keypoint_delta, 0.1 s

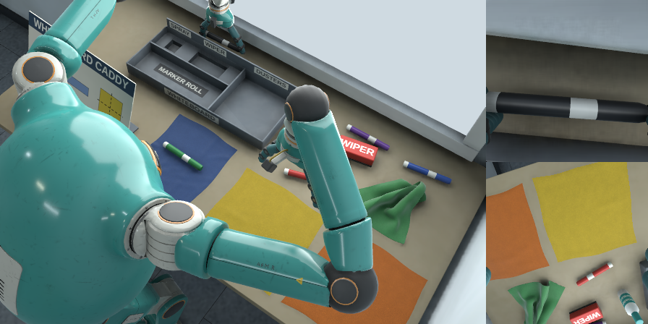R 124 929 544, -1 100 1, -66 -1 75, 126, tips 0 -75 146, 12 74 147, -12 74 147. L -32 1220 1209, 5 99 9, 85 0 -52, 126, tips 0 75 146, 12 -74 146, -12 -64 149. Base. Camera 1264, 2 85 53, 100 -3 0

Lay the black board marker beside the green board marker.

R500500500 L499472498487500507513500491t500492504i500513504m500499499 B500500500
